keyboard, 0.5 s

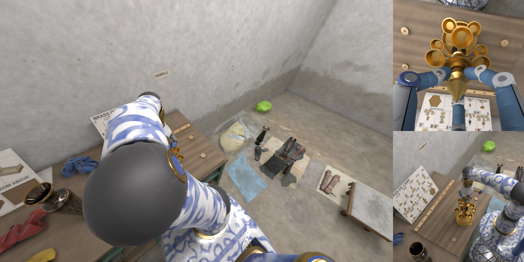R -144 508 347, 1 100 1, -97 1 -26, 19, tips 0 -19 145, 15 8 144, -15 9 144. Base. Camera 826, 0 75 66, 100 0 0

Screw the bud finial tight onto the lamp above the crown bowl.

> w1 e59 x15 index -1 0 0
